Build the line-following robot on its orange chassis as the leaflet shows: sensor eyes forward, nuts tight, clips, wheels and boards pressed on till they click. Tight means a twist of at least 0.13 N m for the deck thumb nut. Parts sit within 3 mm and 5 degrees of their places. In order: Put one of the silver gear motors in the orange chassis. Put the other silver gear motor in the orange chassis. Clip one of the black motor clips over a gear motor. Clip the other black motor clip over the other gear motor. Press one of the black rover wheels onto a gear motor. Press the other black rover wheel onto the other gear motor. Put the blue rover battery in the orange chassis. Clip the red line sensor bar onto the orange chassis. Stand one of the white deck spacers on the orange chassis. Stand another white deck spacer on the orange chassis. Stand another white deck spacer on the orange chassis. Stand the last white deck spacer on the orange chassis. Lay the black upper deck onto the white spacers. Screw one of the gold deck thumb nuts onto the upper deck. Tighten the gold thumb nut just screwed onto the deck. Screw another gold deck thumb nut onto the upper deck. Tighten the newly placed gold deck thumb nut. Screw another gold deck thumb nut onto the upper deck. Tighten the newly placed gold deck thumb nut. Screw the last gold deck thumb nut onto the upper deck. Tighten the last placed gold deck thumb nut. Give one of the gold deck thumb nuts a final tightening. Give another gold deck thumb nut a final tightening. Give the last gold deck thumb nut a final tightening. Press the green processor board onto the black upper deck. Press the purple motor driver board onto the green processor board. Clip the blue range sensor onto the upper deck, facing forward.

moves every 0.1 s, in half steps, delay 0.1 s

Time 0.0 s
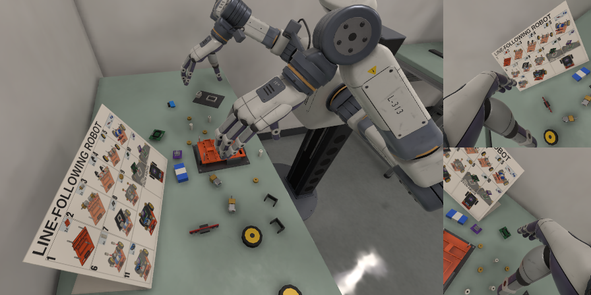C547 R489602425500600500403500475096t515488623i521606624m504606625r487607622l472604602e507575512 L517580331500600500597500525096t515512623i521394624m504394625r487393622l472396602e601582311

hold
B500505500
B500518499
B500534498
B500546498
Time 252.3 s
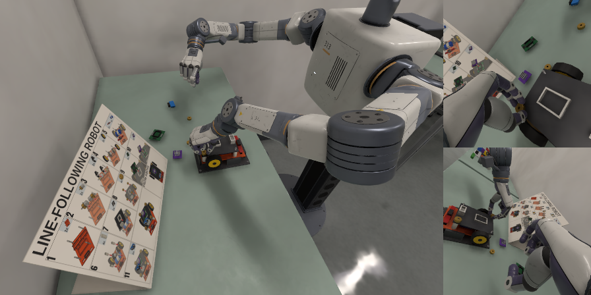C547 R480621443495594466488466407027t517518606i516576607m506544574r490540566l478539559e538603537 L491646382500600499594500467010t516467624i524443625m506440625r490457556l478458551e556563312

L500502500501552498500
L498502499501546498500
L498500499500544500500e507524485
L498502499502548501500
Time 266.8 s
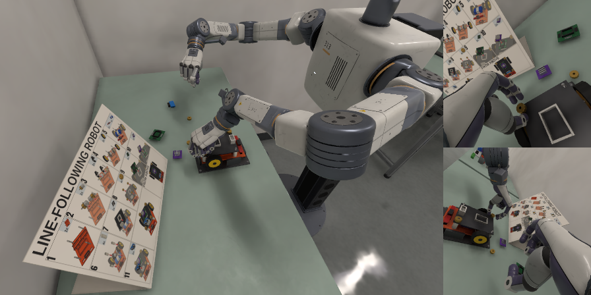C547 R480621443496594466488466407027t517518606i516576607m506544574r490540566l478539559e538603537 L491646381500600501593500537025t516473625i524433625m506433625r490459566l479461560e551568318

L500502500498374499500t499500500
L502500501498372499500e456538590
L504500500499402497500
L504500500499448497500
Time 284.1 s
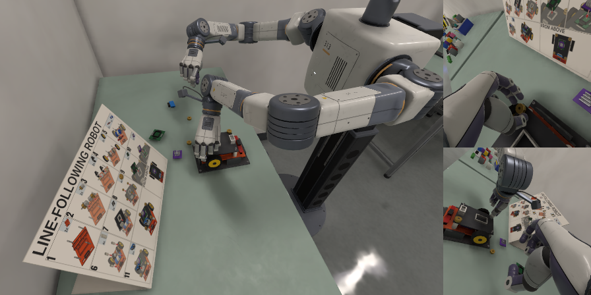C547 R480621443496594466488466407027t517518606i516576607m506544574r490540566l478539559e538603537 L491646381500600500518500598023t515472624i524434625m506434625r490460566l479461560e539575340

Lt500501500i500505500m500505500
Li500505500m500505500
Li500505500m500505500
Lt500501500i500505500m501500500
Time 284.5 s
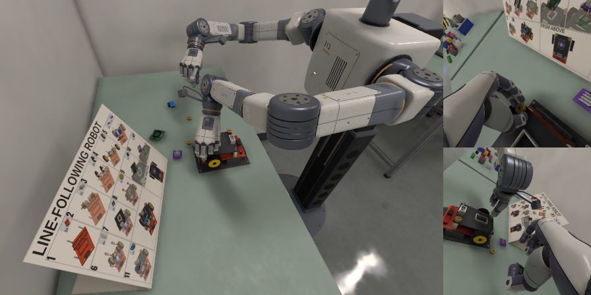C547 R480621443496594466488466407027t517518606i516576607m506544574r490540566l478539559e538603537 L491646381500600500518500598016t515471624i524440625m506441626r490460566l479461560e539575340

Li500505500
Lt500499500i499502500m500501499
Lt500493499i499503499m499505499r500500499l500500499
Lt501489498i498504498m499507498r500500497l501500497
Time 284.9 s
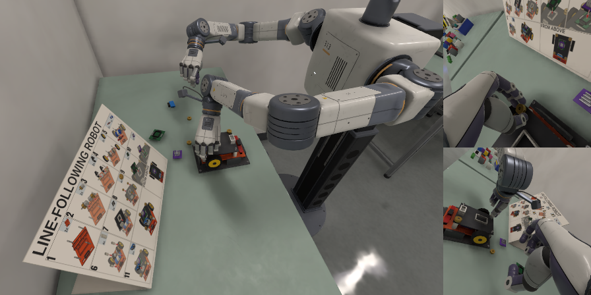C547 R480621443496594466488466407027t517518606i516576607m506544574r490540566l478539559e538603537 L491646381500600500518500598014t515472624i524444626m506441626r490460566l479461560e539575340

Lt501491498i499504498m500506498
L502500501500526500500t501491497i499505498r500500497l501499497
L499500502500574500500t501489497i499506498m500506497r500500497l501499497
L499500502500610500500t500490497r500500497
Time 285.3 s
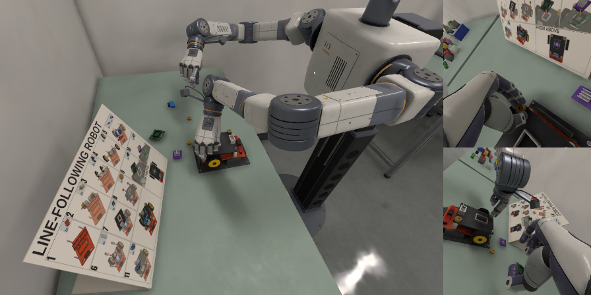C547 R480621443496594466488466407027t517518606i516576607m506544574r490540566l478539559e538603537 L491646381500600500531500595011t516470624i524444625m506443626r490460563l479461556e539575339

L500500500500622500500r500500497l500500498e540468419
L502500501500624500500t500488497m500507497r500500497l500500498
L502500501500626500500t500486496i498507497l500500498e559472412
L502500501502620501500t500485495i498508496m499508496r500499498l500499498
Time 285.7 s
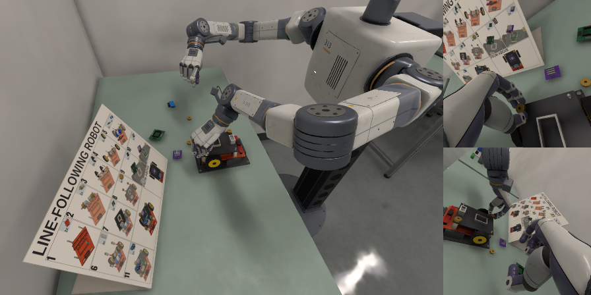C547 R480621443496594466488466407027t517518606i516576607m506544574r490540566l478539559e538602537 L491647381501600499593500538011t516469624i524444625m506443625r491460559l479460553e547569323

L502500501502612501500i498508497e551478440
L503500499503602499500r499499498l500499499e534460467
L500500500502580501500t499486496r499499499l500499499
L500500500502560501500
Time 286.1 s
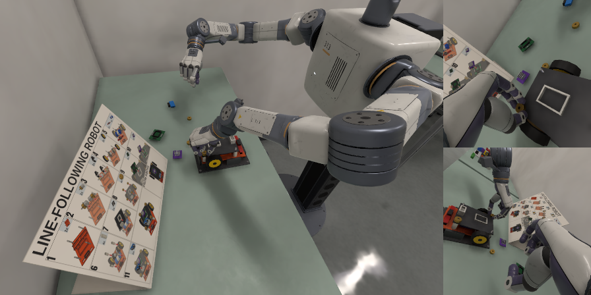C547 R480621442495594466488466407027t517518606i516576607m506544574r490540566l478539559e538603537 L491647381500600499593499462010t516468624i524443625m505443625r490459557l479459552e557563312

L498500499500550500500
L498500499500548500500t499491498i499506498m501506498r500499499
L498500499500548500500e505542485
L498500499500554500500t498490497i499505498r500499499e515588467
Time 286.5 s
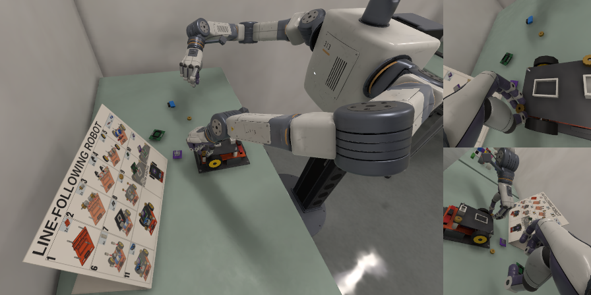C547 R480621443496594466488466407027t517518606i516576607m506544574r490540566l478539559e538603537 L491646382500600499573500431011t516470624i524444625m506444625r490458556l478458551e557558312

L499500497500562500500e511608474
L499500497502566501500t499488496
L499500497500568500500t499487496i499506498m499507497r500499500
L500500500500584500500t499486496i498507498m499508496
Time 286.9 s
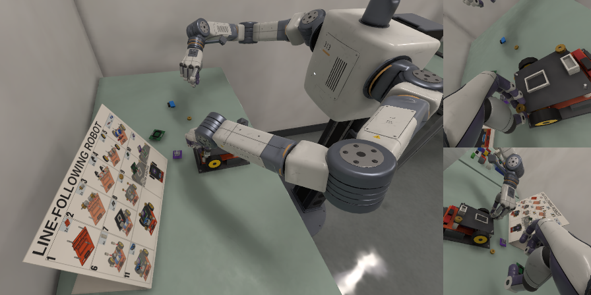C547 R480621442496594466488466407027t517518606i516576607m506544574r490540566l478539559e538603537 L491646381500600500537500407011t516469624i524444625m507443626r490457556l478458551e559577308

L500500500500600500500t499485495i498508497
L498500499500612500500e437524583
L498500499498620499500m500508496
L497500501497626501500e432498619
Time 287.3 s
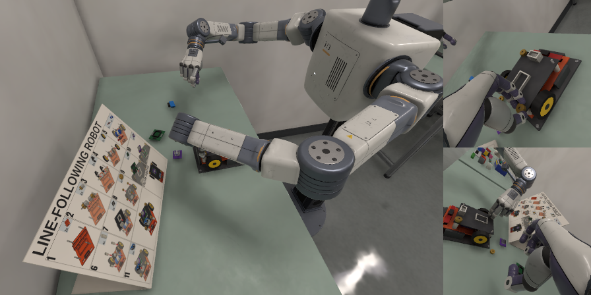C547 R480621442495594467488466407027t517518606i516576607m506544574r490540566l478539559e538603537 L491647381500600501467501406010t516469624i524444625m506443625r490457556l478458551e551585318

L499500502497624501500
L497498501498586499500
L497500501496538498500
hold
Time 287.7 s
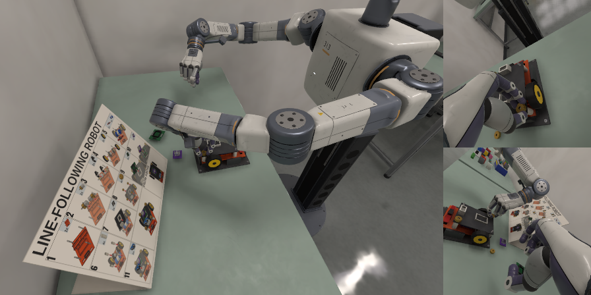C547 R480621443496594466488466407027t517518606i516576607m506544574r490540566l478539559e538603537 L491647382501600502413501450010t516469624i524444625m506443625r490457556l478458551e540586339

hold
Lt498488496i498507497
Lt497491498i499505498m500506497
Lt497493498
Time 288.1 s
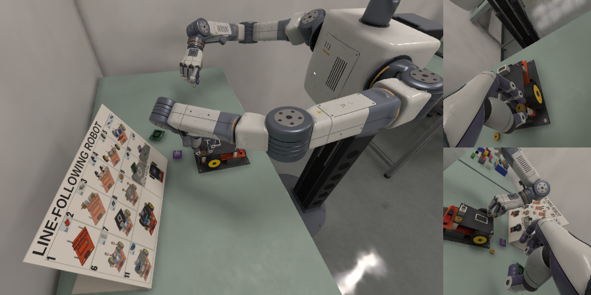C547 R480621443496594466488466407027t517518606i516576607m506544574r490540566l478539559e538603537 L491647382500600500413501451010t516469624i524444625m506443625r490457556l478458551e539585341

L499498497t499497499i500502499m500502499
Lt501500500i500499500m500499500
Lt501502500i500497500m500498500
Lt501504500i500496500m500496500
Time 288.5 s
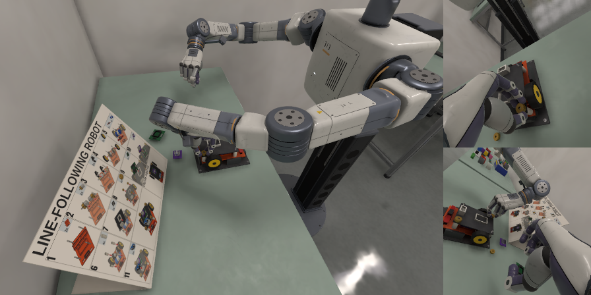C547 R480621443496594466488466407027t517518606i516576607m506544574r490540566l478539559e538603537 L491646382500600500413500451013t515470624i524442625m506441626r490457556l478458551e539585341

Lt500506500i500491500m500491499r500502503l500500502
L500500500t499503500i499491500m500491499r500501503l500501503
Lt499500500i499495500m500495499r500502506l501503504
Lm500499500r500500504l501502505
